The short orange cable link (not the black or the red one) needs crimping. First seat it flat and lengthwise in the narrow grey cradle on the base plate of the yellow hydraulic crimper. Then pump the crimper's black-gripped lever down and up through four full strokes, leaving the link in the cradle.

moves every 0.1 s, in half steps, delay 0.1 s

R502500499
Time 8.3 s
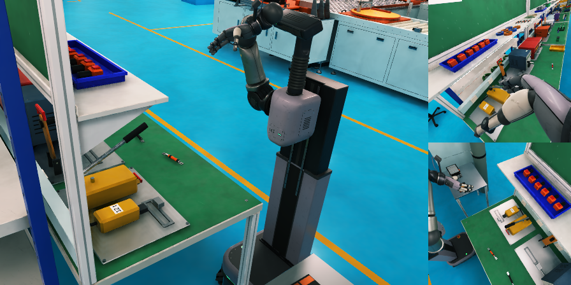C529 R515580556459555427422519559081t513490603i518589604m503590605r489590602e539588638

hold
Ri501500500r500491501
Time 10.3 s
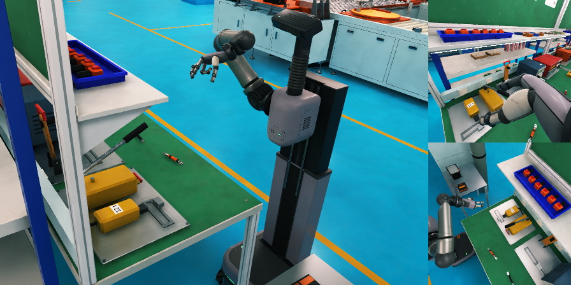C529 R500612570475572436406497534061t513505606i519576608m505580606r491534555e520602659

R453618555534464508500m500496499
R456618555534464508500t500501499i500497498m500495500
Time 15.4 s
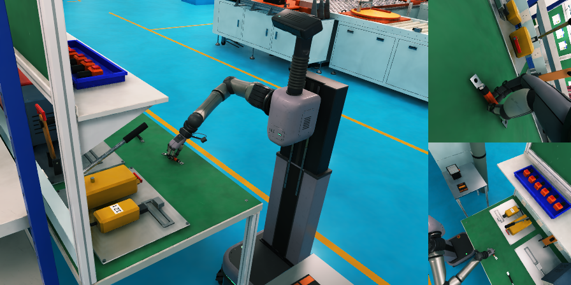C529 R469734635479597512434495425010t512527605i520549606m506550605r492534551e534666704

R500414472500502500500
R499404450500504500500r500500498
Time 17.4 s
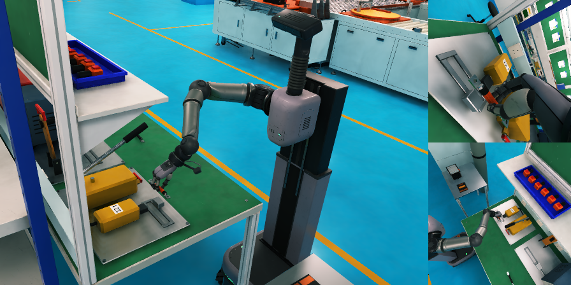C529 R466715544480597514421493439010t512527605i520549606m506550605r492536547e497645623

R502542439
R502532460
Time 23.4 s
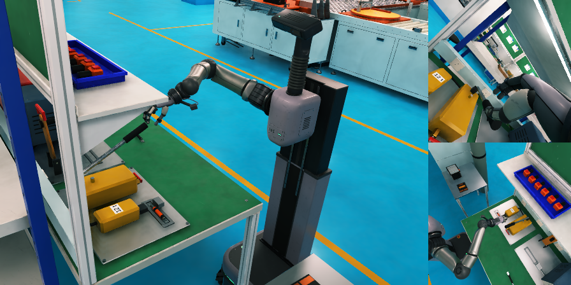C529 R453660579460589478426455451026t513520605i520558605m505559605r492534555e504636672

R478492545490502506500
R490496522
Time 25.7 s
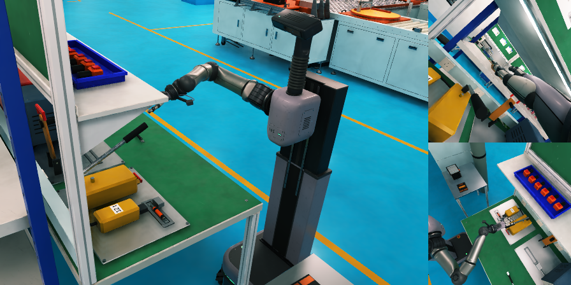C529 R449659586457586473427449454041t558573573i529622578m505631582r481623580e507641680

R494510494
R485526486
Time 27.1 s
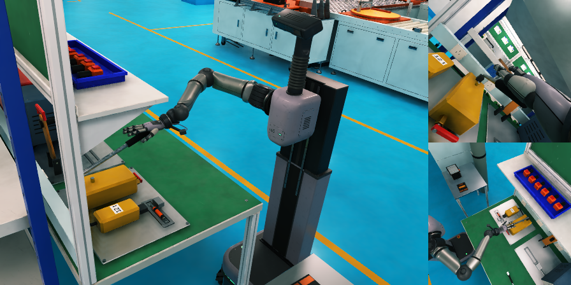C529 R444691582456586473427449454041t558574573i529622578m505632582r481624579e503647675

R523614517
R519608512
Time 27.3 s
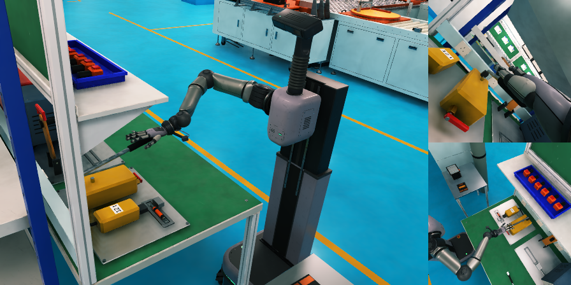C529 R446699584456586473427448454041t558574573i529622578m505632582r481624579e503650675

R514596508498500501500
R509584504e495532487
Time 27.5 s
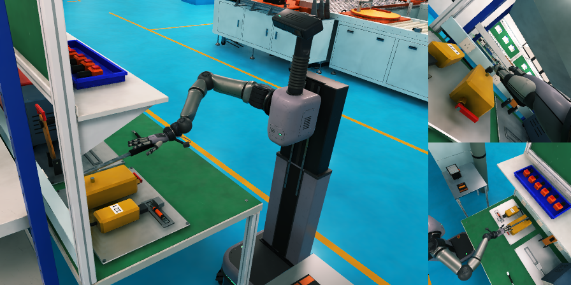C529 R447706585456586473427448454041t558574573i529622578m505632582r481624579e503652675

R506566503
hold
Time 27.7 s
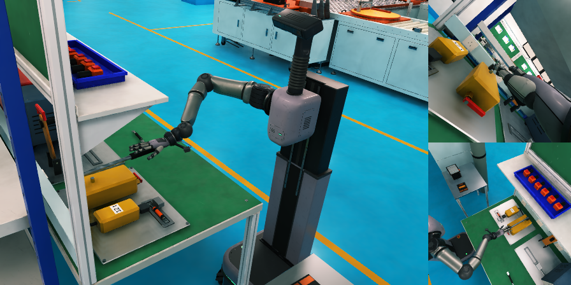C529 R448711585456585472428448455041t558574573i529622578m505632582r481624579e502654674

R503528501
hold
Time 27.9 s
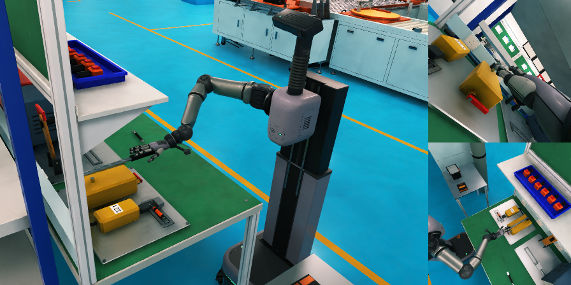C529 R448713586456585472428448455041t558574573i529622578m505632582r481624579e502655674

hold
R500518500
R500502500
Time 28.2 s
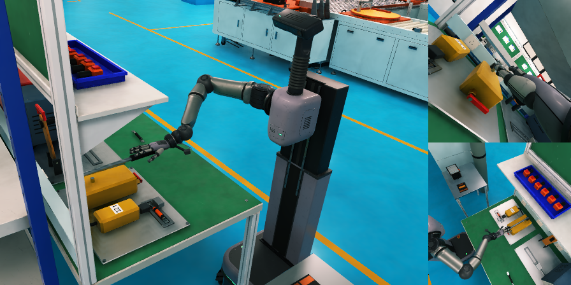C529 R448713586456585472428448454041t558574573i529622578m505632582r481624579e502655674

R499480498
R494446494
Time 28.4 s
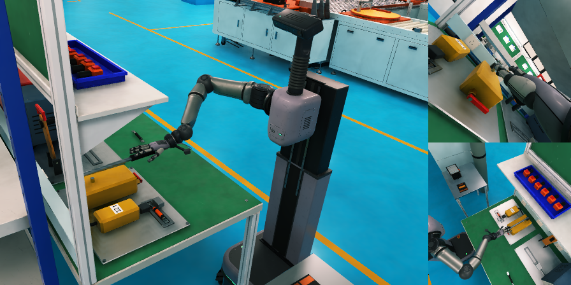C529 R448713586456586472428448454041t558574573i529622578m505632582r481624579e502655674

R490418490
R482398485500500500500
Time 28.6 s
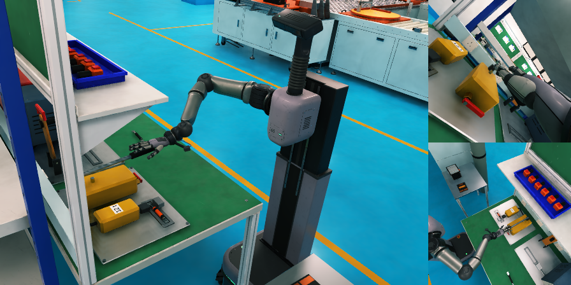C529 R448708585456586472428448455041t558574573i529622578m505632582r481624579e503654675

R477386481502500499500
R472384475
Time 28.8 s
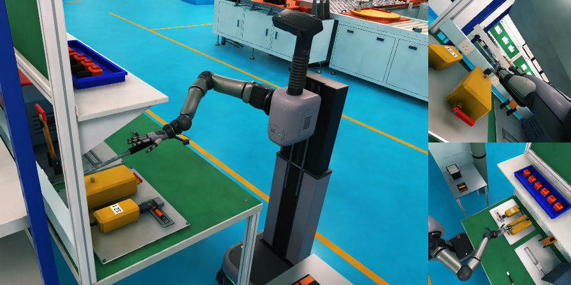C529 R446699584457586472427448454041t558574573i529622578m505632582r481624579e503652676

R468390472
R469406474e493472479
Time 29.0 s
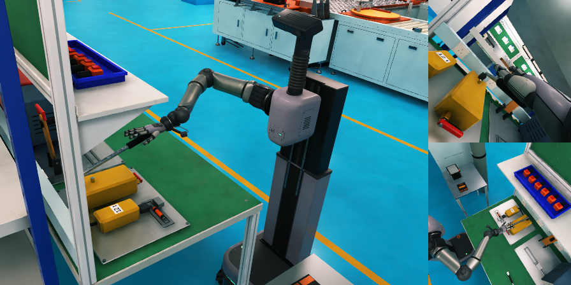C529 R444690582457586473427449454041t558574573i529622578m505632582r481624579e503648675

R475428477500500500500
R490470490
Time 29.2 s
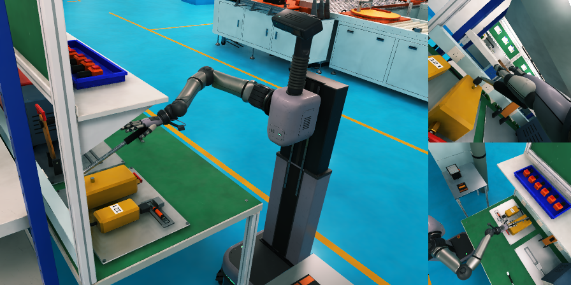C529 R441682580457586473427449454041t558574573i529622578m505632582r481624579e502645674

R506514503
R523554517
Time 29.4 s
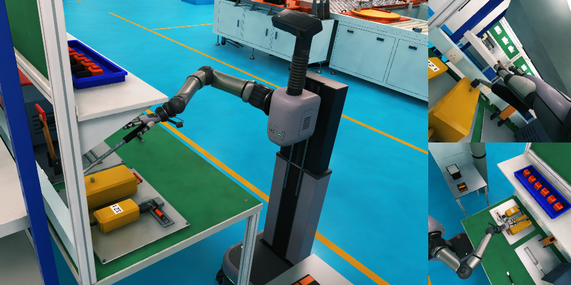C529 R440680579457586473427450454041t558574573i529622578m505632582r481624579e502644672

R533586525
R537616527498500501500
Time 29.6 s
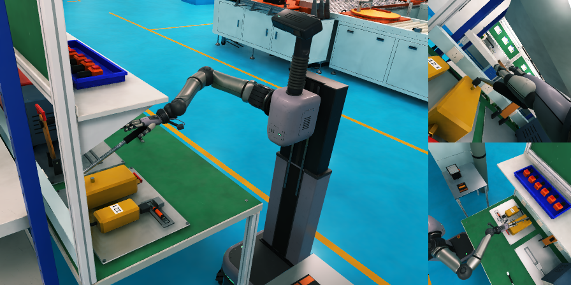C529 R442684581457586473427449454041t558574573i529622578m505632582r481624579e502645673

R537634527
R531642522498500504500
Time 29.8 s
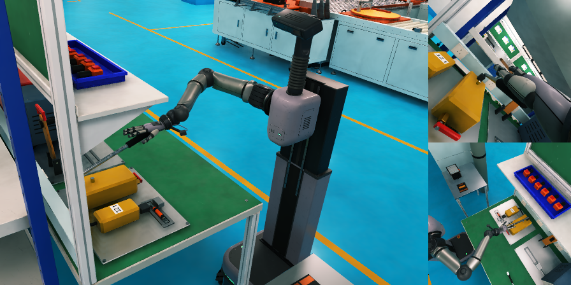C529 R444692583457586473427449454041t558574573i529622578m505632582r481624579e503648675

R523640517
R518624511
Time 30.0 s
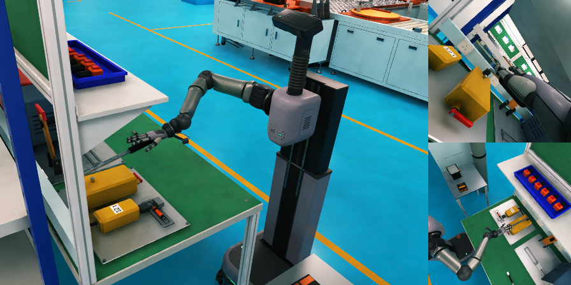C529 R447703584456586473428448454041t558574573i529622578m505632582r481624579e503651675

R510598506
R506552503e498524492
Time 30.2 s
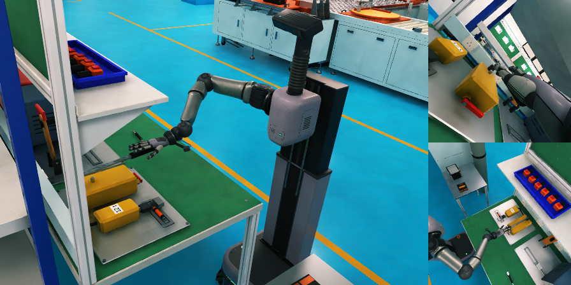C529 R448711585456585473428448454041t558574573i529622578m505632582r481624579e502653674

R502502499
R498460497
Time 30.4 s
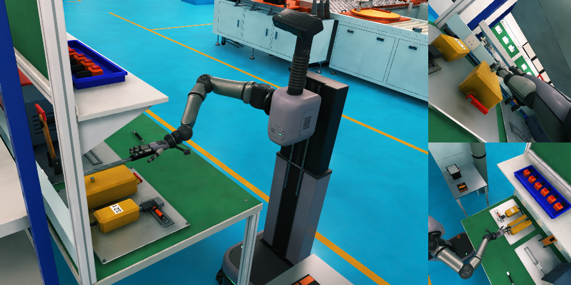C529 R448713585456585472428448454041t558574573i529622578m505632582r481624579e502655673

R492422493500500500500
R486392487
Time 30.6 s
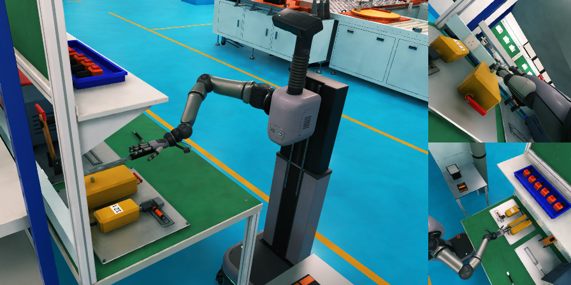C529 R448710585456586473428448454041t558574573i529622578m505632582r481624579e502655674

R479378480
R472376475499502498500
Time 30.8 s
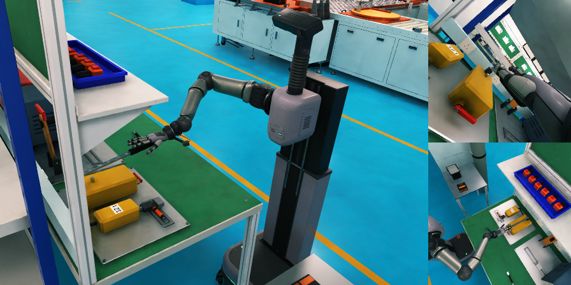C529 R446701584456586473428449454041t558574573i529622578m505632582r481624579e503652675

R468382472
R468400472500500500500
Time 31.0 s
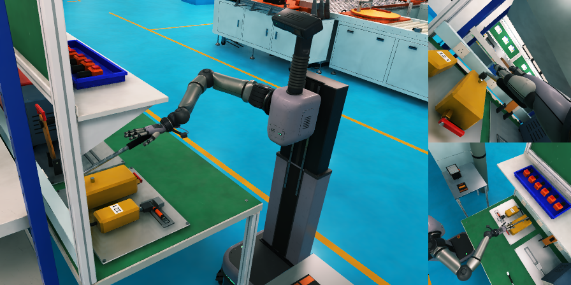C529 R444691582457586473427449454041t558574573i529622578m505632582r481624579e503649675

R474424475
R490466490
